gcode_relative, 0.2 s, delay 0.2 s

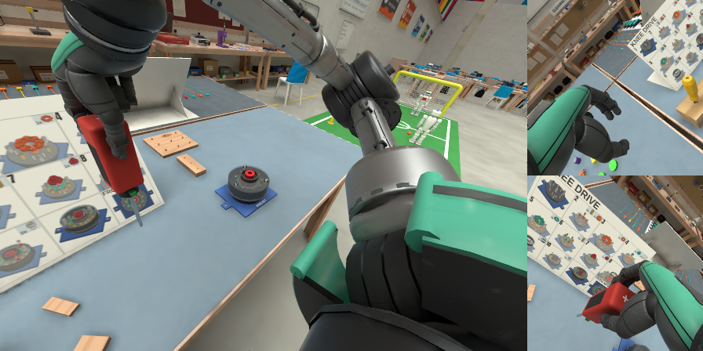R 441 -128 1081, 0 0 -100, 100 9 0, 35, tips 17 21 124, 24 71 125, 7 71 125, -10 43 56, -22 42 51. L 373 433 1120, 17 -6 -98, -92 34 -18, 40, tips 15 -19 125, 23 -75 126, 6 -74 125, -10 -41 66, -21 -39 60. Base. Head -50 31. Camera 149 -70 1236, 43 -66 -61, -75 -64 16

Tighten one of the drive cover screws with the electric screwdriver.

T1 G91 G1 X5.6 Y-53.0 Z0.5 A0.0 B-0.2 C1.5 S20.7
T2 G91 G1 X0.0 Y0.0 Z0.0 A0.0 B0.0 C0.0 S40.1
